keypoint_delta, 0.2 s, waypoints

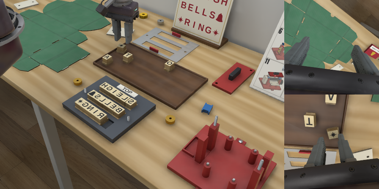R -67 538 895, 0 100 -1, -90 0 43, 30. L -504 344 932, 0 100 0, -95 0 30, 94. Base. Camera 1396, -1 66 75, 100 1 0

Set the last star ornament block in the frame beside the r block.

R500503500501500503501500502 L500500500 B500500500
